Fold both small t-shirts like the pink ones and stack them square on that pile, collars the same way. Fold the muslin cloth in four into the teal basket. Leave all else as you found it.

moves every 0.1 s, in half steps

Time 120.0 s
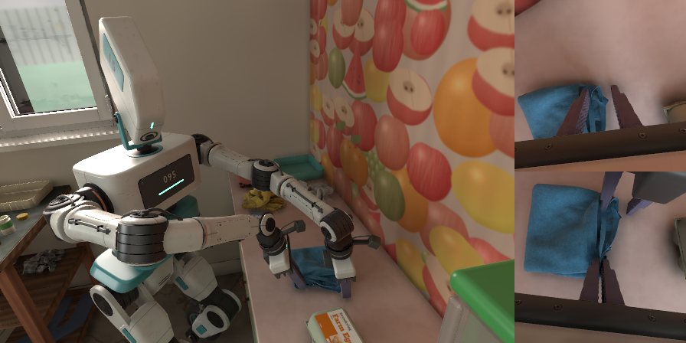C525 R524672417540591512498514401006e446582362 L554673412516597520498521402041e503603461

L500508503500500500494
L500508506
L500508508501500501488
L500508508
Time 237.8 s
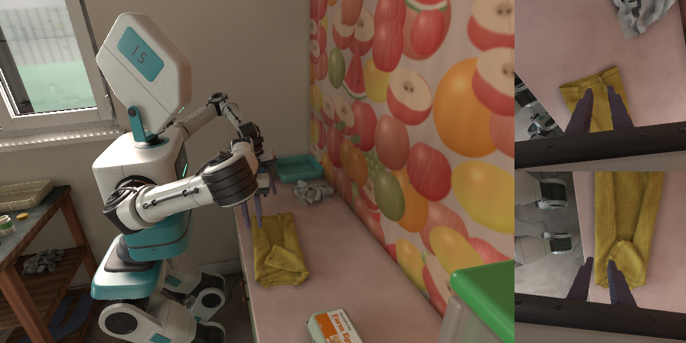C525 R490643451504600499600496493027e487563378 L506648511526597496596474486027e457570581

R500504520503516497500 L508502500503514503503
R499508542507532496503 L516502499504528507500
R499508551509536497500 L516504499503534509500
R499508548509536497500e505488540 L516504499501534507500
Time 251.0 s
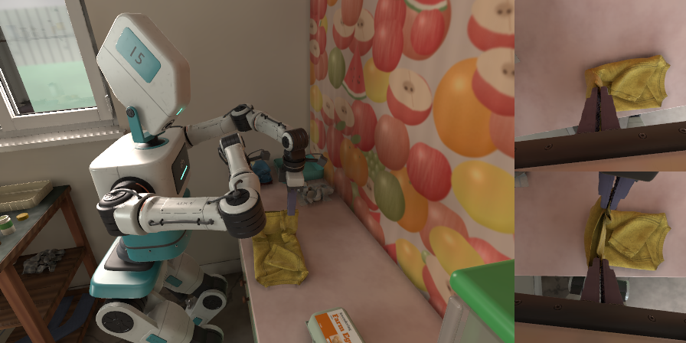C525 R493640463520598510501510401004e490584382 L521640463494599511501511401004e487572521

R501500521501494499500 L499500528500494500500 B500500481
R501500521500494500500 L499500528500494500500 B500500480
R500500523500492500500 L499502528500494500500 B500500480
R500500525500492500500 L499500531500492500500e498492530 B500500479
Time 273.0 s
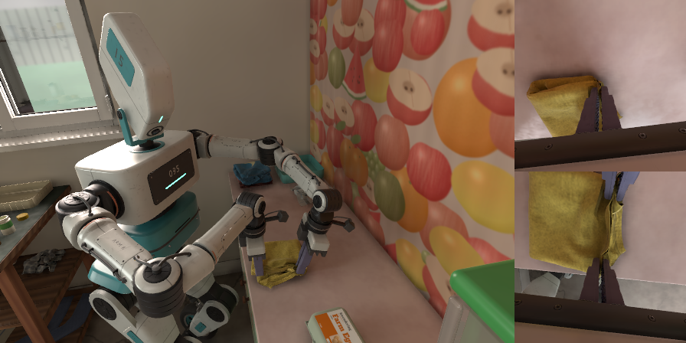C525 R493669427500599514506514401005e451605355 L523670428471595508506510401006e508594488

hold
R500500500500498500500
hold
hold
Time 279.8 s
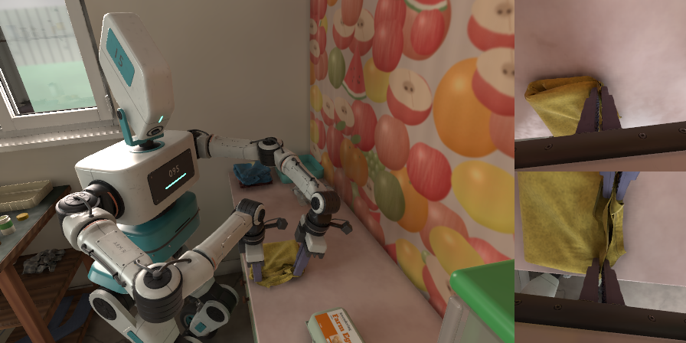C525 R491674427500599514506514401006e450608354 L521671427471595508506510401006e509594489

R472510497e496502496 L479500498e503492506
R472510497e492504491 L479500498e501492504
R472510497 L477502500e504494507
R472510497 L477502500500500503500
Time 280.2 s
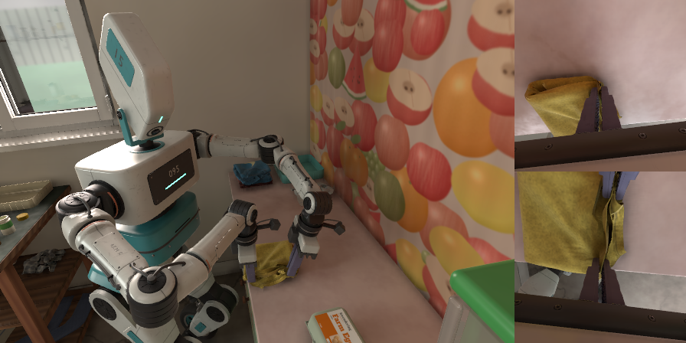C525 R486674426500599514505514401006e448608352 L516671427471595508506510401006e509592491

R473510498 L479500498
R473510498 L477500497
R473510498 L479500498
R480510497 L489500500
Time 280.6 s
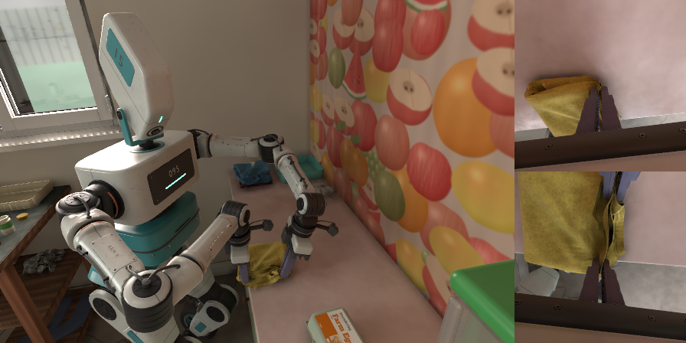C525 R481674426500599514505514401006e446608350 L511671427470595508506510401006e510592492

hold
R496508499 L500502500
hold
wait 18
R497506497500500503507
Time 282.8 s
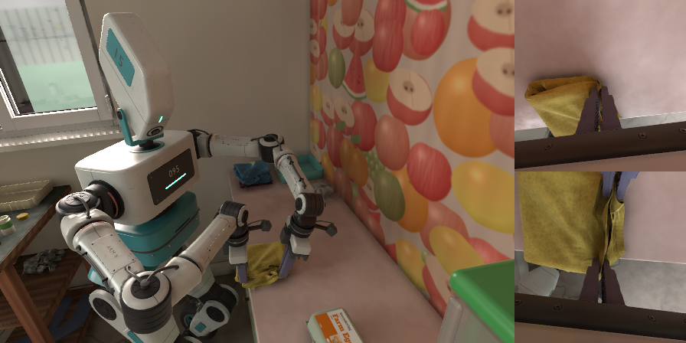C525 R480674426500599514505514401006e445608350 L510671427470595508506510401006e510592492

R497502494506498503500
R496496490510496502520
R497490489513494502500
R499488490514494503530
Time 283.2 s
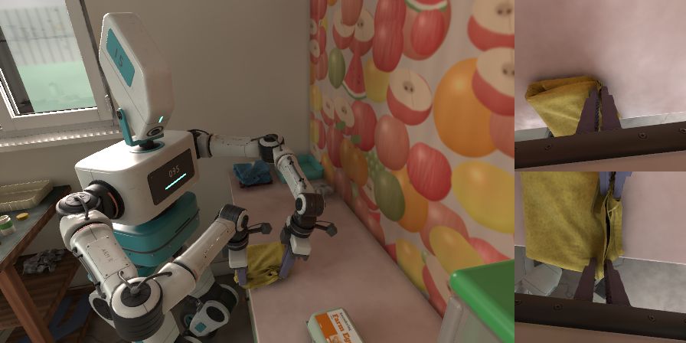C525 R480673424498598521508521402026e442609346 L510671427470595508506510401006e510592492

R500492489517496503500
R500496486523496503509
R500496483524496502500
R503496483524498502510
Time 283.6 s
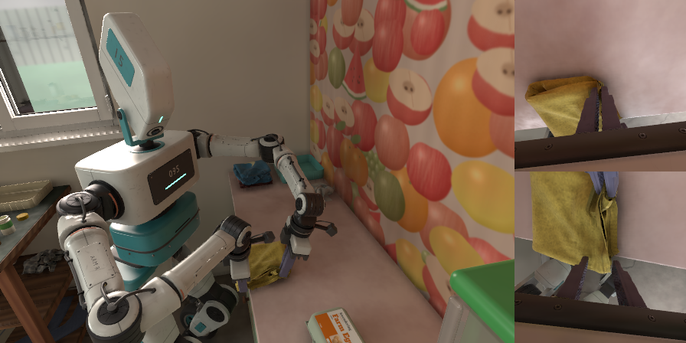C525 R479671421495593536511536407045e433611340 L510671427470595508506510401006e510592492

R505496485523498503500 L500500500
R502498484524498505500
R500504492525498503500
R500512497527500502500
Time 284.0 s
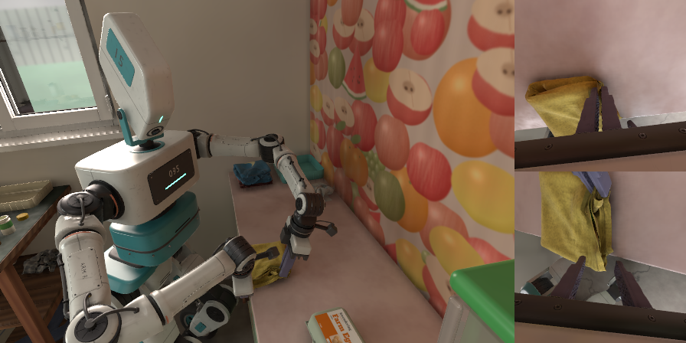C525 R480671418492585552511553416055e426615337 L510671427470595508506510401006e510592492

R501512499527500502500
R501512499525500503500
R501512499527500505500
R500512500525500503500
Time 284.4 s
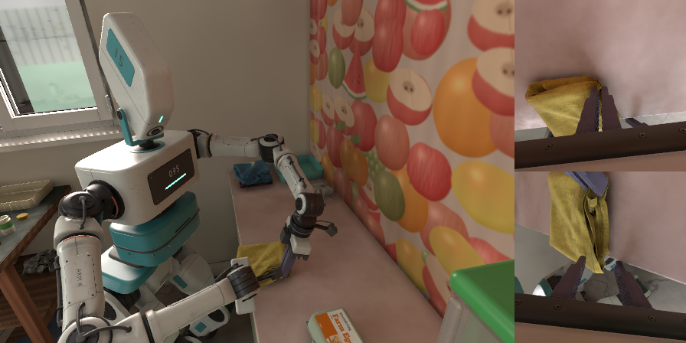C525 R480674418490572569509570429055e420620337 L510671427470595508506510401006e510592492

R500508508516500502500
R497504520
R497500525
R494500525
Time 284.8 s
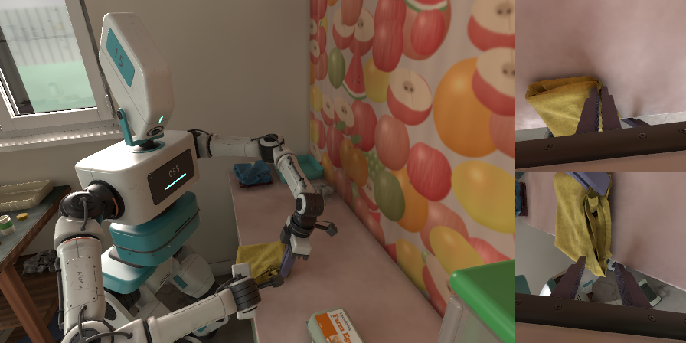C525 R480675421490567574509574434055e420623338 L510671427470595508506510401006e510592492

R497500525
R497502523
R497502514
hold
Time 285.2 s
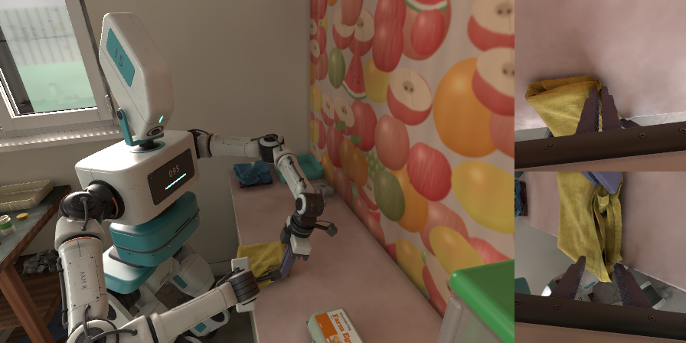C525 R479675426490567573509574434055e421624339 L510671427470595508506510401006e510592492

hold
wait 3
R501498501500500500485
R503498503500502500477
R503498503
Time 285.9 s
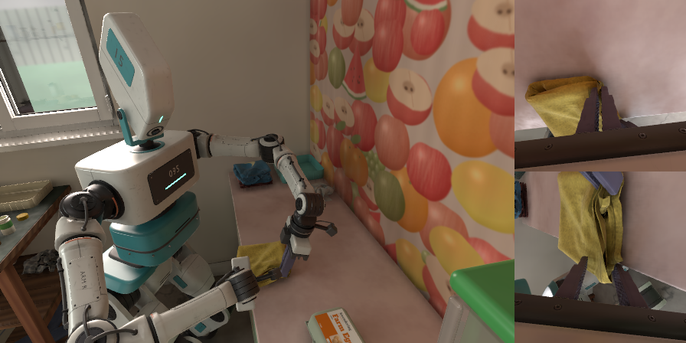C525 R479675426490567574508574434036e421624339 L510671427470595508506510401006e510592492

hold
hold
R500498500500500500492
hold
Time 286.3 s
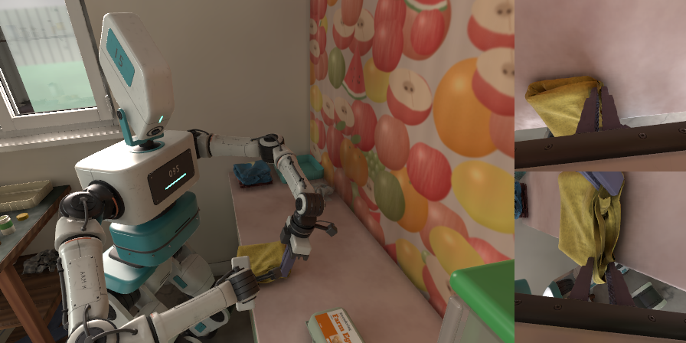C525 R480674426490567574508574434024e422624339 L510671427470595508506510401006e510592492

hold
hold
R500500500500500500490
R500496500500500500490
R500494500500500500493
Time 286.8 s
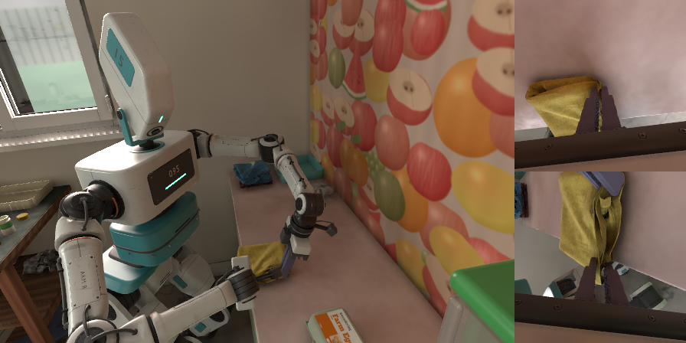C525 R479674426490567574508574434014e422624338 L510671427470595508506510401006e510592492

R501496499500500500493
R500498500500500500493
R500498500
hold
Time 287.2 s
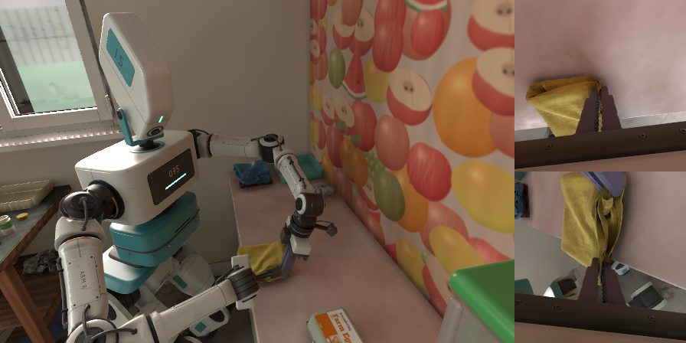C525 R480673426490567574508574434008e422623338 L510671427470595508506510401006e510592492

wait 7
R500500500
hold
hold
hold
hold
hold
R500498500499500499500 L500498500501500499500
R500490500490504496500 L501490501503500497500
R500480503480506494500 L500480503504500496500
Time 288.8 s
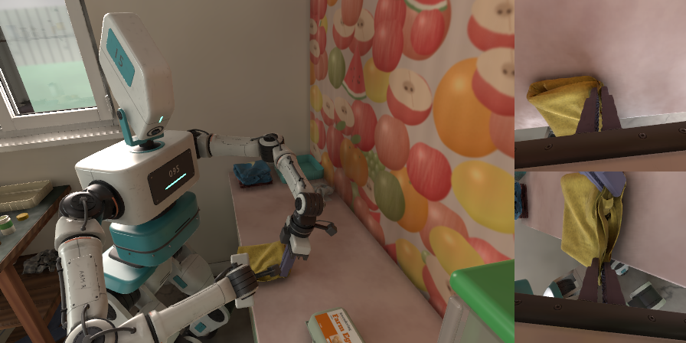C525 R480672426492569572508572431008e421622338 L510670427471595509506511401006e509592492

R500474503476508495500 L499476504506500494500
R500474503476508495500 L499476504507500496500
R500474503477508494500 L500474503507500496500
R500472503477508494500 L500472503506500497500
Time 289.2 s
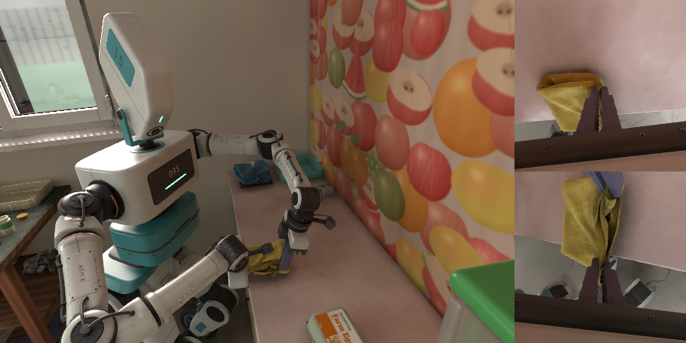C525 R480666427500581558507558419008e425615337 L510664428474596514506516401006e509588490

R500464508475506494500 L500466511501502496500
R500456517473504492500 L500458517500502494500e502464526
R498452521473502492500 L498452521499500493500
R498450521473502495500e562444532 L498452521497500494500
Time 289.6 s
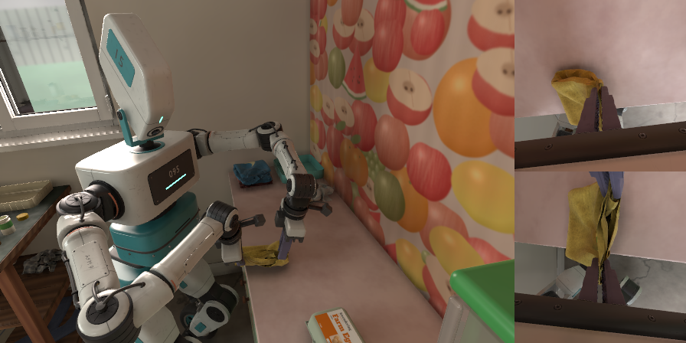C525 R479657430506591541506540409008e435606340 L510655431479597514506516401006e509581494

R500450520473502495500 L500452520497502494500
R498452521475502494500 L498452521499502496500
R498452527479502495500 L498454527496500499500
R498454532483500497500 L498454532493500498500
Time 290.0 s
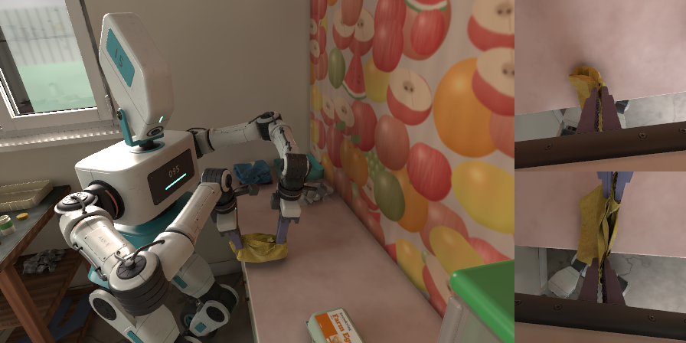C525 R479646435511597523506522403008e448593350 L510645436482598512506513401006e510575502

R498456535484500498500 L499456537493500498500
R498456535486500497500 L498456535493500498500e498474552
R498454538486500497500 L498456535493500498500e495474552
R498458535486500497500 L497458534494500500500e493478545
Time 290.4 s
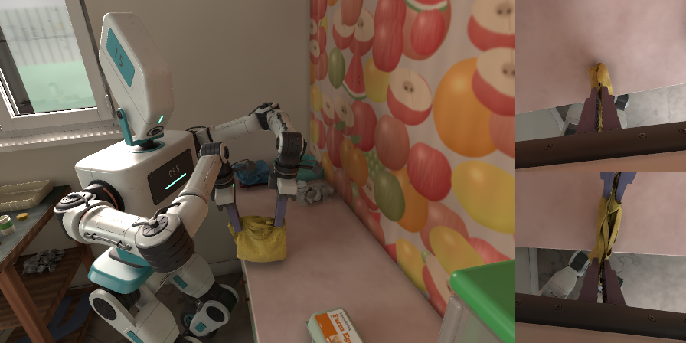C525 R479636443513599511506511401008e457582363 L509635444484599506506507400006e510570515

R498474521 L498474521497500500500e497492528
R500492506497500500500 Le498498510
R500500497
hold
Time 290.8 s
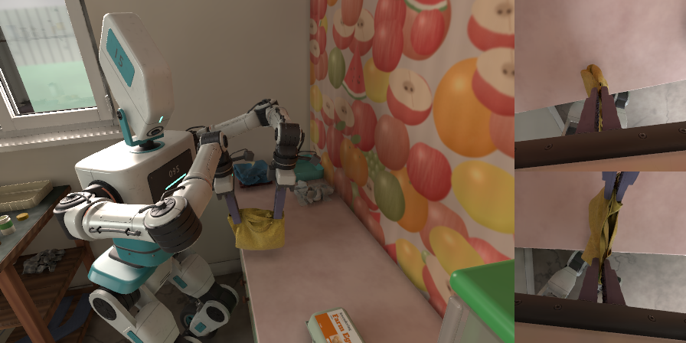C525 R478633446513599507506506400008e459579368 L509631447484599504506505400006e509568518

hold
hold
hold
hold
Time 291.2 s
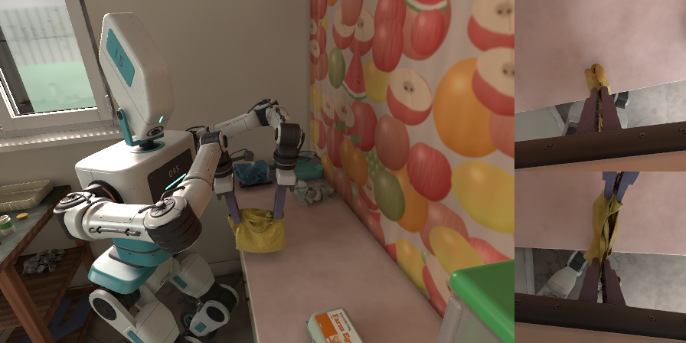C525 R478633446513599507506507400008e459579367 L509631447484599504506505400006e509568518

hold
hold
hold
hold
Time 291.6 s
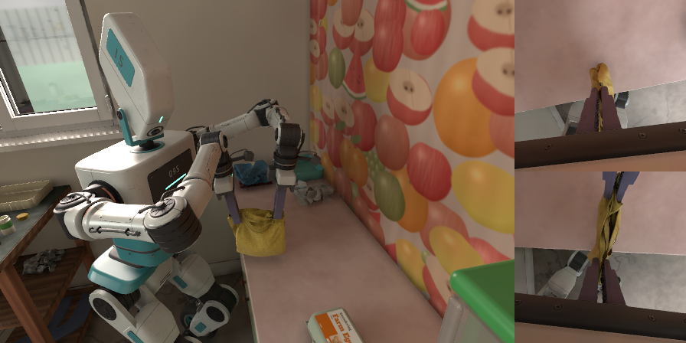C525 R478633446513599507506507400008e459579367 L509631447484599504506506400006e509568518

hold
hold
hold
hold
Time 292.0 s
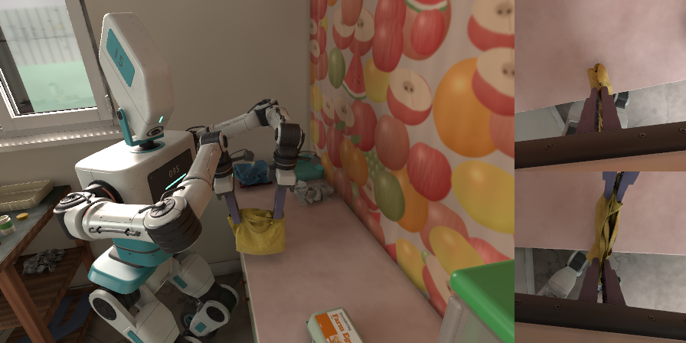C525 R478633446513599507506507400008e459579367 L509631447484599504506506400006e509568518

hold
hold
hold
hold
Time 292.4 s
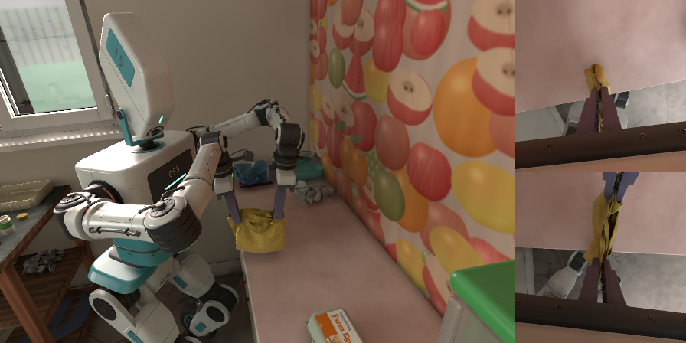C525 R478633446513599507506507400008e459579367 L509631447484599504506506400006e509568518

hold
hold
hold
hold
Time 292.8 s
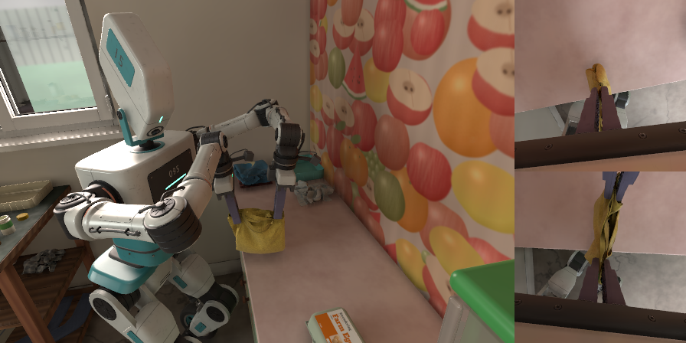C525 R478633446513599507506507400008e459579367 L509631447484599504506505400006e509568518

hold
hold
hold
hold
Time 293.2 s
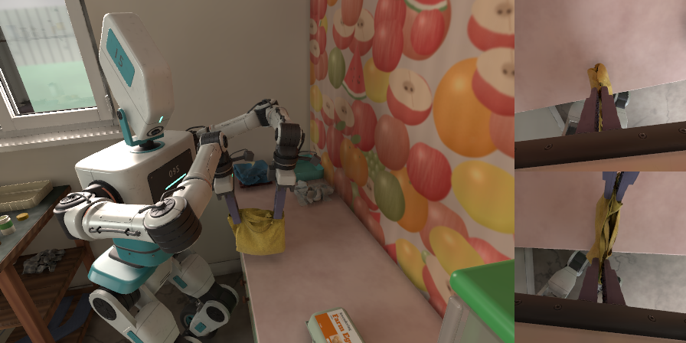C525 R478633446513599507506507400008e459579367 L509631447484599504506505400006e509568518

hold
hold
R501498499500498500500 L500498500
R504482490497492500500 L503482500497492500500
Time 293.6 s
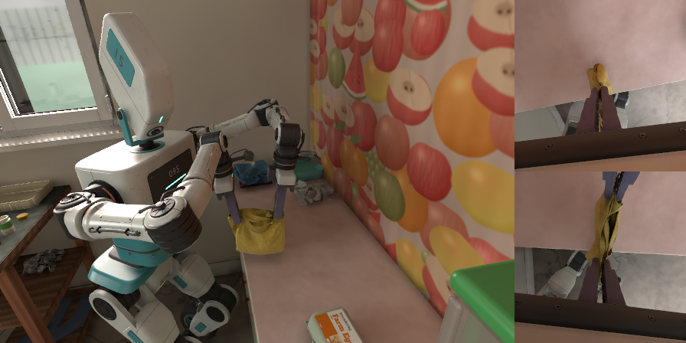C525 R479633446513599508507507400008e459579367 L509631447484599504506506400006e509568518

R509466480496484499500 L504466499494484500500
R509460478494480497500 L506460500493480498500
R510460476493480498500 L506458500494480497500
R510460476493482498500 L506458500496482499500
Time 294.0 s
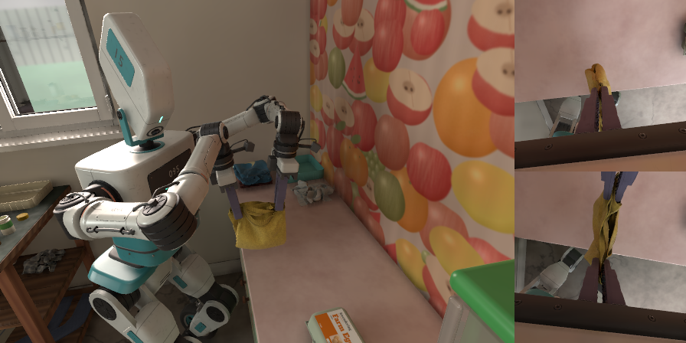C525 R480625441514599505520503402007e457575366 L510623447485599498520501402006e508565522

R510460476493482498500e486464494 L504460499494482500500
R510460476493480498500e480452494 L504460499494480500490
R512460478493480498500e483466491 L506460500494480500500
R512468475494476497500e483476488 L503468497496476499500
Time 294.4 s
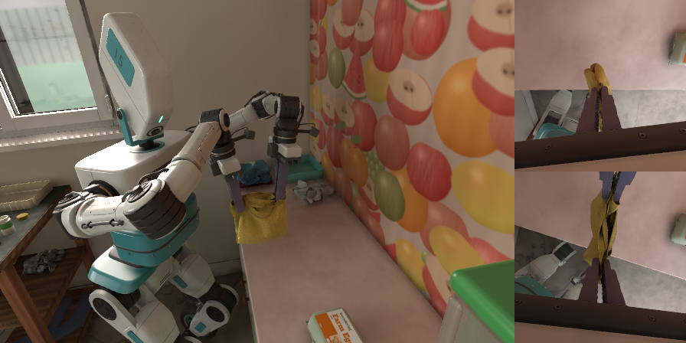C525 R483616436514599502535497406007e453568364 L511614447486599492534497406006e506562524

R515476472494474497500e478474483 L500478494497474497500
R516480471496474499500e481484483 L497480491497472497500
R517480472497472497500 L496480493497472497500
R517480472497472497500 L497480494496472496500e488480511
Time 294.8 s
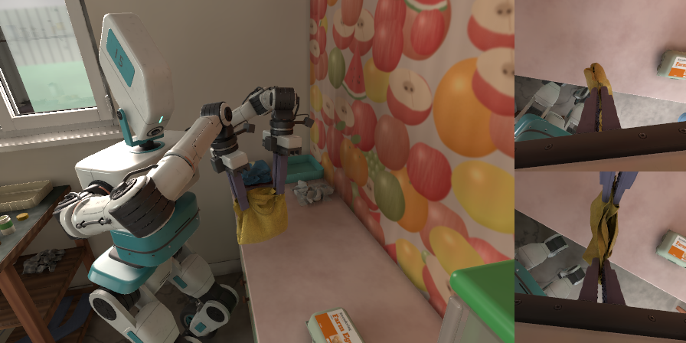C525 R486611429515599503553494416007e449564360 L511609445491599487553494415005e504559526

R516480471496472496500e485490484 L499480493494472497500e488480511
R516478471496472496500e478480483 L499478493496472499500
R516478471496472496500e482486487 L497480494496472499500
R516480471496472499500 L497480494497472497500
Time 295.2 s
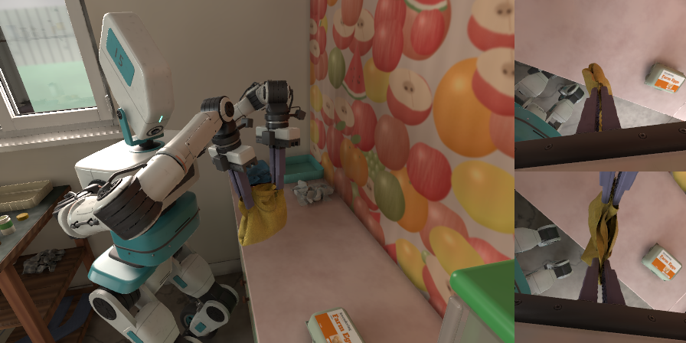C525 R490606423518598503570490429007e446562357 L511605444496598482570490429005e502555528

R516480473496472499500 L500480494497472497500
R515480472497472497500e485492487 L499480493497472497500
R516482473496474496500e479484487 L497480494497474497500
R509488483497484497500e486488494 L497488497499484499500
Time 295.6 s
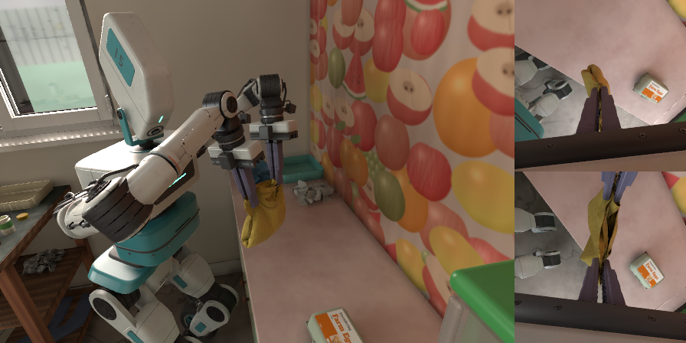C525 R493602417519598505583487446007e443561354 L510600442503598480583487445005e500551529

hold
hold
hold
hold
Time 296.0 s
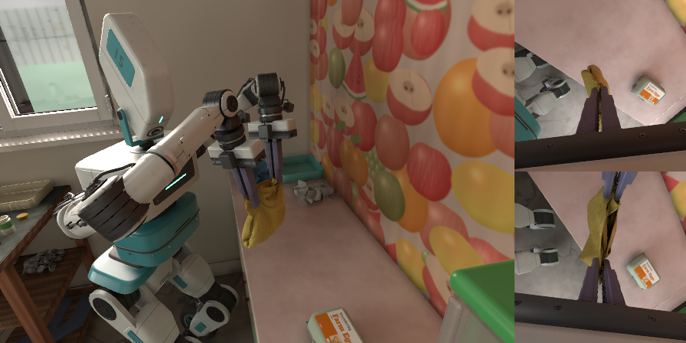C525 R494601416519598505584486448007e442560354 L510600442503598480584486447005e499551528

hold
B500500504
B500500511
B500500519
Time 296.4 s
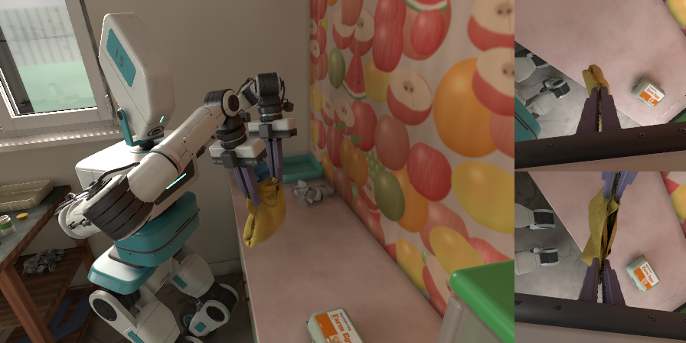C525 R495601418519598505585486450007e444560355 L511600445504598480585487449005e498551530

B500500526
R501500501 B500500533
L501498501 B500500540
B500500547
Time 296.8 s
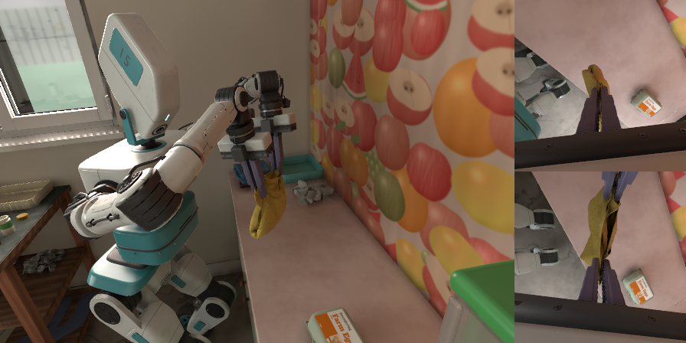C525 R499601429518598507590486459007e454560360 L512600457506598480590487459005e491551539

B500500553
L499500501 B500500559
B500500564
B500500568
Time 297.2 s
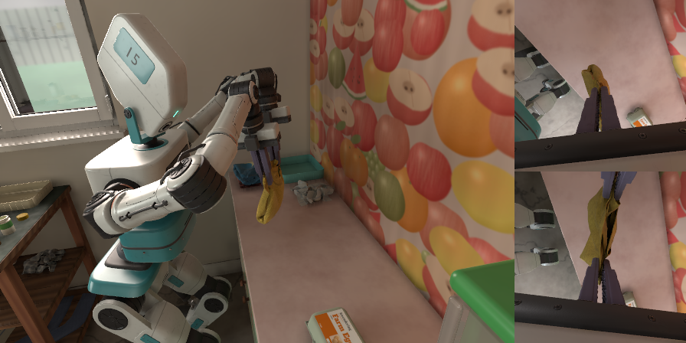C525 R504601448516598510596486477007e472560371 L511600478509598482596486476005e476551554

R499500501 B500500572
B500500575
B500500578
R501498501 B500500580
